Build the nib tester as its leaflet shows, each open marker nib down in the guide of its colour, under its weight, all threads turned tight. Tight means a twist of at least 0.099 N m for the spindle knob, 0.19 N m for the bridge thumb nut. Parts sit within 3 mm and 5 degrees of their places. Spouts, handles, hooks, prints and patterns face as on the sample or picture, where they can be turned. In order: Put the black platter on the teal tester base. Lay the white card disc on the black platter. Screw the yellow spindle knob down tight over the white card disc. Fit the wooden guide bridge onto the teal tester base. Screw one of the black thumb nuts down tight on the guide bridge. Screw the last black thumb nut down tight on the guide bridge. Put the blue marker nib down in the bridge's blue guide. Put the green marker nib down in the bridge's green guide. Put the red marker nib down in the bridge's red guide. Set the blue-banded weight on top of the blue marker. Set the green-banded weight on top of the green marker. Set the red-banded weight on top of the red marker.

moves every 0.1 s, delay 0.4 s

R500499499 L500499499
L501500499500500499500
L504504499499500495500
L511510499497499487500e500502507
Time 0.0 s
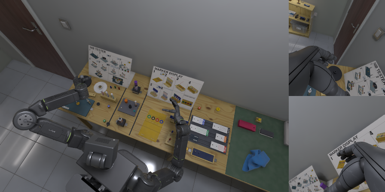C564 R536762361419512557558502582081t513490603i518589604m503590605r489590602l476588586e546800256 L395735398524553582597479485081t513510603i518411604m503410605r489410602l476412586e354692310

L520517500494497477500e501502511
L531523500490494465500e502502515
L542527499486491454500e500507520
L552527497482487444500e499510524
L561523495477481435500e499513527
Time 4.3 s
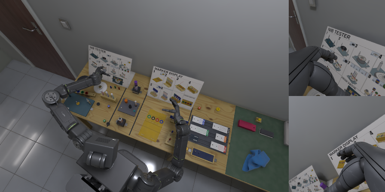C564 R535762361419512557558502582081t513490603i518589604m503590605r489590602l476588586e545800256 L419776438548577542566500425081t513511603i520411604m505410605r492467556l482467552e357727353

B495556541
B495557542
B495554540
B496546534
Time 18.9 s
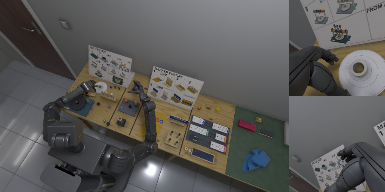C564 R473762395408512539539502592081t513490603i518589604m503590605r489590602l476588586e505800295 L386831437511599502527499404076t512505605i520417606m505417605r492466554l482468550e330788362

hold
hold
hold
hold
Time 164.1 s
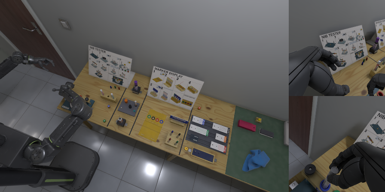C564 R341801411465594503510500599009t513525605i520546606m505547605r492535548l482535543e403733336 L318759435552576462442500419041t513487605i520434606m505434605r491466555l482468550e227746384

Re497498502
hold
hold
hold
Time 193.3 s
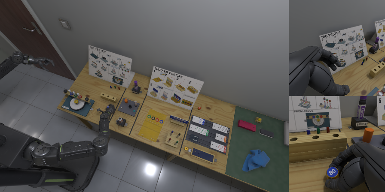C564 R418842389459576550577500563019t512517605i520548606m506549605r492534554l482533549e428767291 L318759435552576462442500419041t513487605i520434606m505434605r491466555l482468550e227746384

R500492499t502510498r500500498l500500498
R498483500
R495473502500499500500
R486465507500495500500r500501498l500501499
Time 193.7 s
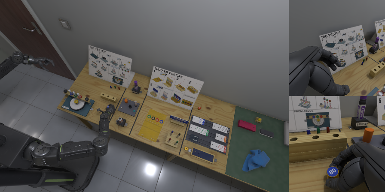C564 R418842389459576550577500563018t512518605i520548606m505549605r492534552l483534547e428767291 L318759435552576462442500419041t513487605i520434606m505434605r491466555l482468550e227746384

R474462514500489500500e503473515
R463461521500483500500e500470525
R455461525500480500500e497467532
R451461527500478500500e493465538
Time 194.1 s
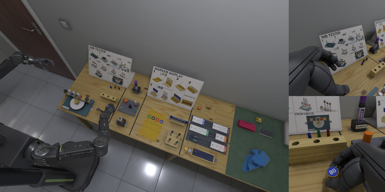C564 R417836390459576550577500564018t513518605i520548606m505549605r492534550l482534545e429762290 L318759435552576462442500419041t513487605i520434606m505434605r491466555l482468550e227746384

R450460528500478500500e489460542
R449461528500478500500e483455546 Le502501501
R449461527500478500500
R449463525500477500500
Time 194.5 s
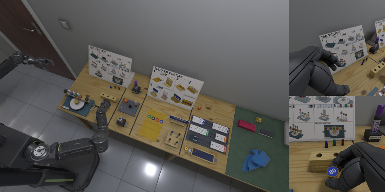C564 R405823397451576541564500577018t513517605i520548606m505549605r492535549l482535544e429752299 L318759435552577462442500419041t513487605i520434606m505434605r491466555l482468550e227746384

R449466522500477500500
R448469518500476500500
R447473513500477500500
R445476509500476500500
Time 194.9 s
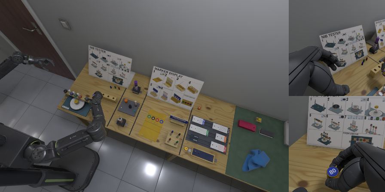C564 R387811406442576527542500591018t513518605i520548606m505549605r492535549l482535544e422737314 L318759435552577462442500419041t513487605i520434606m505434605r491466555l482468550e227746384

R444480504500477500500
R447485500500478500500e469489524
R453491495500481500500e478497518
R464494493500485500500e486502512
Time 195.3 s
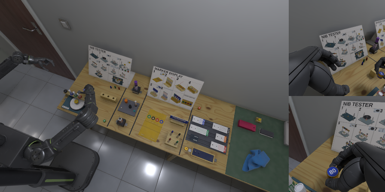C564 R370801412436576511516500599018t513517605i520548606m505549605r492535549l482535544e410724327 L318759435552576462442500419041t513487605i520434606m505434605r491466555l482468550e227746384

R475497493500489500500e492504508
R486498495
R493499497
Rt500510498r500501499l500500499
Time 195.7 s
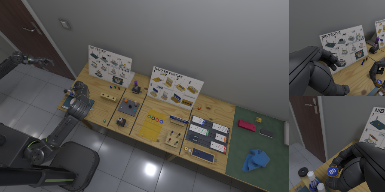C564 R352796412436577495492500600018t513518605i520548606m505549605r492535549l482535544e402720334 L318759435552576462442500419041t513487605i520434606m505434605r491466555l482468550e227746384

hold
hold
hold
hold
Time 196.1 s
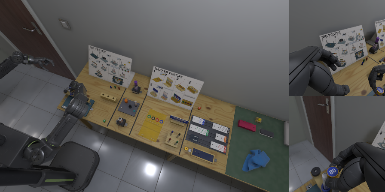C564 R347796411437577490484500599018t513518605i520548606m505549605r492535549l482535544e401721335 L318759435552576462442500419041t513487605i520434606m505434605r491466555l482468550e227746384

R501499498
R502499498
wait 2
R501499498
hold
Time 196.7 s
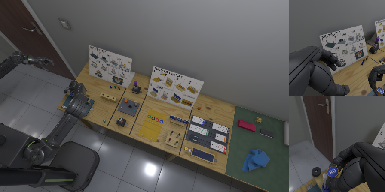C564 R347796411436577490484500599018t512517605i520548606m505549605r492536548l482535543e401721335 L318759435552576462442500419041t513487605i520434606m505434605r491466555l482468550e227746384

hold
R499500498
R497501499
R495501499
R494501500500500499500
R494501500
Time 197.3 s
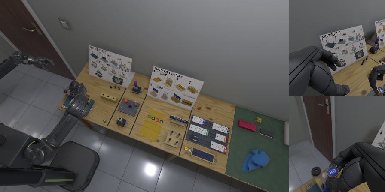C564 R347796411436577490484500599018t512517605i520548606m505549605r492536548l482535543e401721334 L318759435552576462442500419041t513487605i520434606m505434605r491466555l482468550e227746384

R494501500
R494501500501500499500
R494501499
R494502499
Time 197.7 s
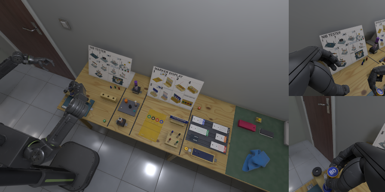C564 R346797411437577490484500599018t512517605i520548606m505549605r492536548l482535543e400721335 L318759435552576462442500419041t513487605i520434606m505434605r491466555l482468550e227746384

R494502499500500499500
R494502500
R494502500500500498500
R495504500
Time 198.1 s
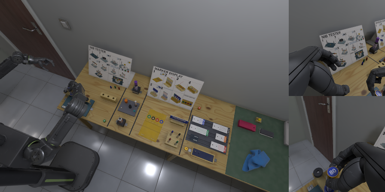C564 R344797411438578490484500599018t512517605i520548606m505549605r492536548l482535543e399722336 L318759435552576462442500419041t513487605i520434606m505434605r491466555l482468550e227746384

R497505499
R499506499t502510498i498494498m500496498
R500506498
R501506498
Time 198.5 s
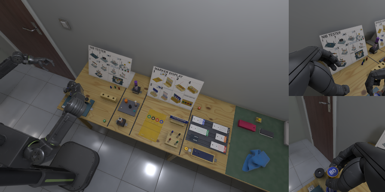C564 R341799412439579490484500599018t512517605i520548606m505549605r492536548l482535543e397722337 L318759435552576462442500419041t513487605i520434606m505434605r491466555l482468550e227746384

R501506498
R499504499
R497502499
R496500498
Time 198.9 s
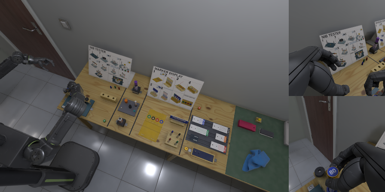C564 R341801412439579490484500599018t513517605i520548606m505549605r492536548l482535543e397724338 L318759435552576462442500419041t513487605i520434606m505434605r491466555l482468550e227746384

R496500498
hold
R501500499
hold
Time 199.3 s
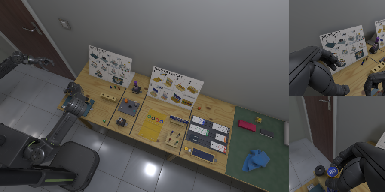C564 R340802412439579490484500599018t513517605i520548606m505549605r492536548l482535543e397725338 L318759435552576462442500419041t513487605i520434606m505434605r491466555l482468550e227746384

hold
hold
hold
R501499499500499500500t500505499i500497499m500498499
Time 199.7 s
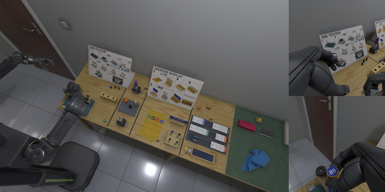C564 R340802412439579490484500599018t513517605i520548606m505548605r492536548l482535543e397725339 L318759435552576462442500419041t513487605i520434606m505434605r491466555l482468550e227746384

Rt499500500i500499500m500499500
R501499499500498500500t500499500i500501500m500501500
Rt500499500i499502500m500502500
R500500498t501498500i500503500m500503500
Rt501498500i500503500m500503500
